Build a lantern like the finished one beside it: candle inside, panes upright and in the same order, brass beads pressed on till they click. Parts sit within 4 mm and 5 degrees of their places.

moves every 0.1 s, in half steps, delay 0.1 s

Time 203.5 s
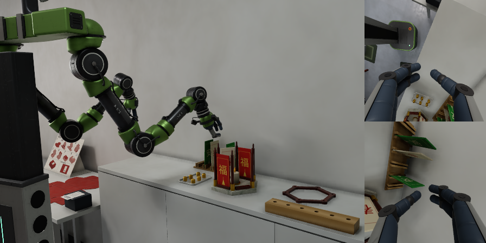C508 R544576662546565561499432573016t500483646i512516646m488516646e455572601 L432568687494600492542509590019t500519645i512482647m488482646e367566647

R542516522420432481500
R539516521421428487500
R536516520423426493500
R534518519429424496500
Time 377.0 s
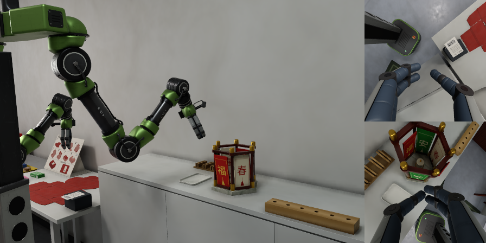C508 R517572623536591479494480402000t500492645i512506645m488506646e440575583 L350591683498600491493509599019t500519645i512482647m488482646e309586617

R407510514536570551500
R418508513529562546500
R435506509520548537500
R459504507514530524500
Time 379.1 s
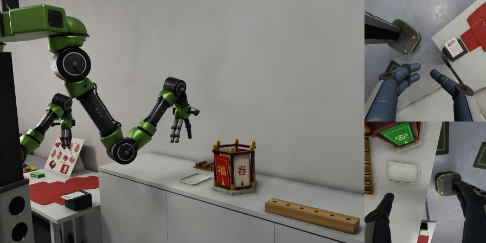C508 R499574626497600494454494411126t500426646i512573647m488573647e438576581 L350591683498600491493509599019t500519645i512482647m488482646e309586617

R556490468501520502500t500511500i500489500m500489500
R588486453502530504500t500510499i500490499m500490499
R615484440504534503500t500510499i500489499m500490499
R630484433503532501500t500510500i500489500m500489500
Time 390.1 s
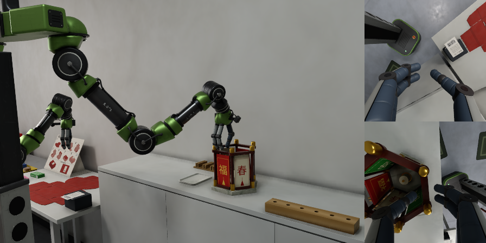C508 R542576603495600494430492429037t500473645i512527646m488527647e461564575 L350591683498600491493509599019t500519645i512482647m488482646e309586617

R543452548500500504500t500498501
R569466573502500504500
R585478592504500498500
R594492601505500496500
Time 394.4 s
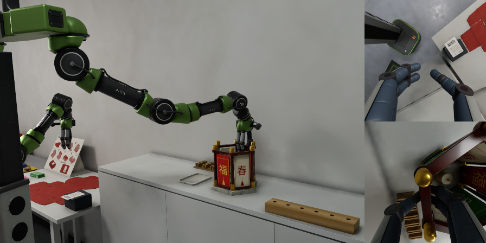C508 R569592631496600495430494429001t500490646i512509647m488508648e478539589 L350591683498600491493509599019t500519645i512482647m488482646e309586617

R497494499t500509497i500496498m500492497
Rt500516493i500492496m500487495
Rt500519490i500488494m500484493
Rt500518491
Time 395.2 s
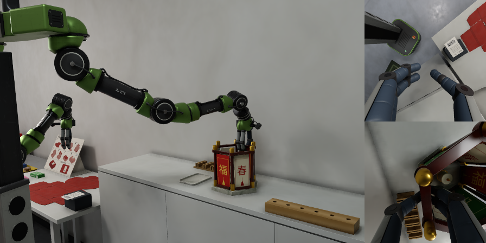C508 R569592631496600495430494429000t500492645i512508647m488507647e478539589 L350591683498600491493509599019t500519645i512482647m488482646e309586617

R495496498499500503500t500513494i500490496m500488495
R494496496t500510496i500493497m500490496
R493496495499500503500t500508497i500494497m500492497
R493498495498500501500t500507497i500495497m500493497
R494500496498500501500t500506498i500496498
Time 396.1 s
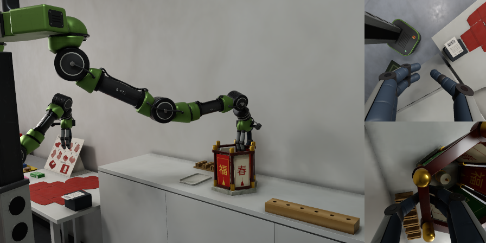C508 R568592630494600494430491429000t500491646i512509647m488508648e478538590 L350591683498600491493509599019t500519645i512482647m488482646e309586617

R496500497
hold
Ri500498499
hold
Rt500503498
hold
Rt500503499
Rt500499500i500501500m500501500
hold
Rt500499500m500501500
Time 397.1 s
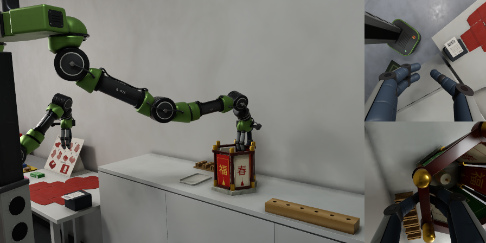C508 R568592630494600494430491429002t500490646i512510647m488509648e478538590 L350591683498600491493509599019t500519645i512482647m488482646e309586617

Rt500499500i500501500m500501500
hold
Rt500499500i500501500m500501500
Ri500501500m500501500
Rt500499500
Ri500501500m500501500
Rt500499500m500501500
Ri500501500
Rt500499500i500501500m500501500
Rm500501500
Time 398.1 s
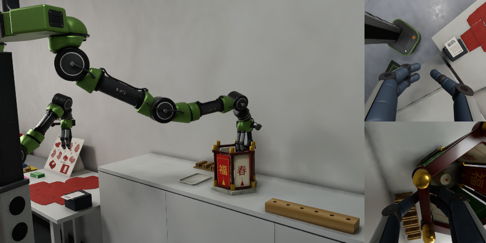C508 R568593630494600494430491429008t500487646i512513647m488512648e478538589 L350591683498600491493509599019t500519645i512482647m488482646e309586617

Rt500499500i500501500
Rt500497500i500502500m500503499
Rt500489500i500511500m500511499
Rt500482500i500518500m500519499
hold
Rm500510500
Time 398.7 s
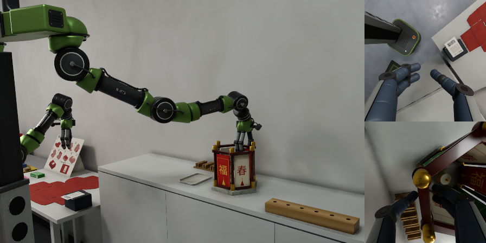C508 R568592630494600494430491429039t500471646i512527647m488527647e478538589 L350591683498600491493509599019t500519645i512482647m488482646e309586617

hold
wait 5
R498494501502500499500
R501492502
hold
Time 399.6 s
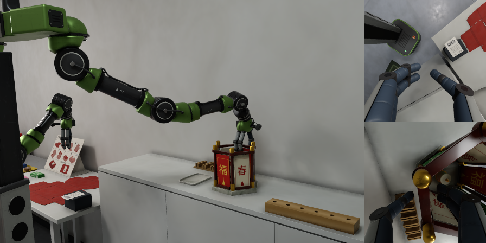C508 R568592630494600494430492429045t500468646i512531647m488531647e478538590 L350591683498600491493509599019t500519645i512482647m488482646e309586617

R498494501501500497500
hold
hold
hold
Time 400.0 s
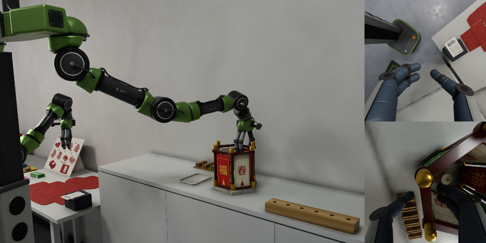C508 R569592631495600495430493429045t500468646i512531647m488531647e478538590 L350591683498600491493509599019t500519645i512482647m488482646e309586617

hold
hold
R496476497t500492500i500508500m500508500
R496454497t500484500i500516500m500516500
R496432497t500480500i500520500m500520500
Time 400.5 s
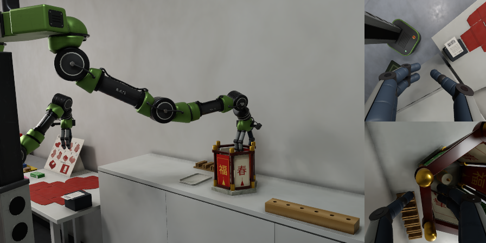C508 R569590631495600495430493429054t500464646i512535647m488535647e478538589 L350591683498600491493509599019t500519645i512482647m488482646e309586617

R495422498t500486499
R493420499499500498500
R489422496497502493500
R474430493490506485500
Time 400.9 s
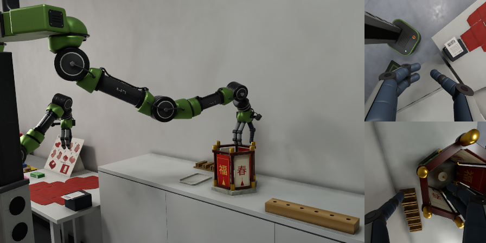C508 R569579630496600494430493429087t500447645i512552647m488552647e479537590 L350591683498600491493509599019t500519645i512482647m488482646e309586617

R455440484483510475500
R433448477476514469500
R416454469474518468500
R416462469477518471500
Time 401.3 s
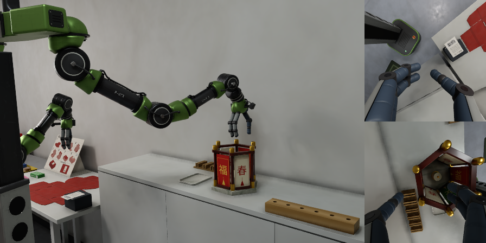C508 R562569628509598485426497433088t500447645i512552647m488552647e470549592 L350591683498600491493509599019t500519645i512482647m488482646e309586617

R427470473482518477500
R453482481489512486500
hold
hold
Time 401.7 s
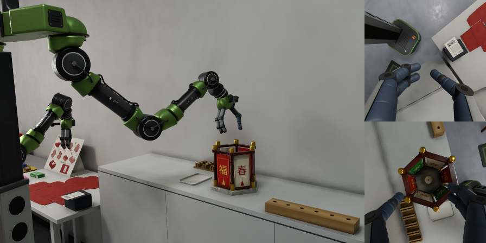C508 R552565624519595475420500440088t500447645i512552647m488552647e462556592 L350591683498600491493509599019t500519645i512482647m488482646e309586617

R496498497
hold
hold
hold
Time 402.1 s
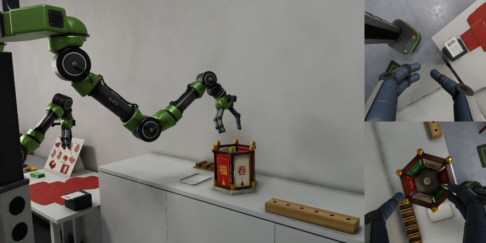C508 R552565624519595474420500441088t500447645i512552647m488552647e462557592 L350591683498600491493509599019t500519645i512482647m488482646e309586617

R472486489
R447474477
R413458462498500501500
R388446452
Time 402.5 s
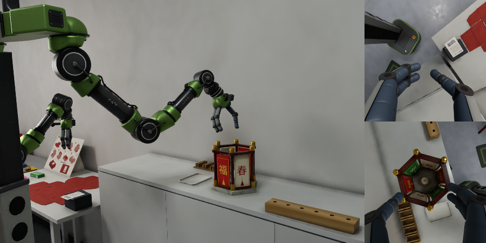C508 R545562621520595474420500440088t500447645i512552647m488552647e459560591 L350591683498600491493509599019t500519645i512482647m488482646e309586617

R374440446
R370440443
R389450449
R412460460
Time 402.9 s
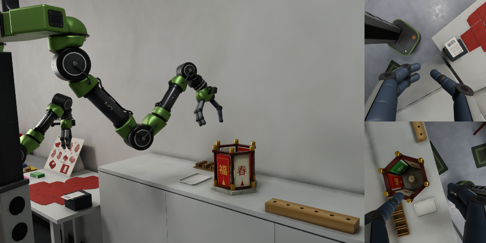C508 R526553613520594474420500440088t500447645i512552647m488552647e452566589 L350591683498600491493509599019t500519645i512482647m488482646e309586617

R446476475
hold
R488494494500500500500
hold
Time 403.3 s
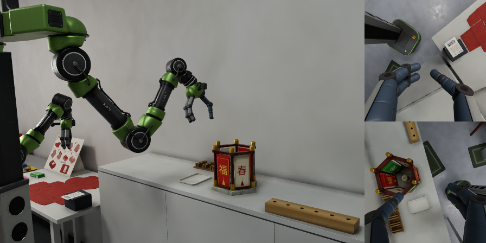C508 R520550610519594473420500440088t500447645i512552647m488552647e451567589 L350591683498600491493509599019t500519645i512482647m488482646e309586617

hold
hold
hold
hold
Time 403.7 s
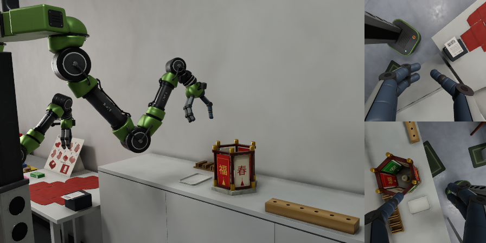C508 R519550610520594474420500440088t500447645i512552647m488552647e451567589 L350591683498600491493509599019t500519645i512482647m488482646e309586617

hold
hold
hold
hold
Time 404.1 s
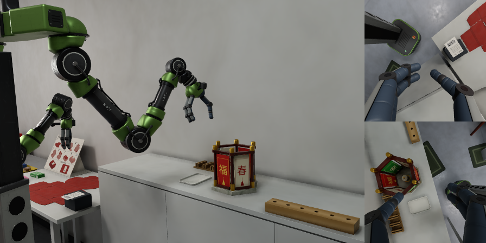C508 R519550610520594474420500440088t500447645i512552647m488552647e451567589 L350591683498600491493509599019t500519645i512482647m488482646e309586617

done
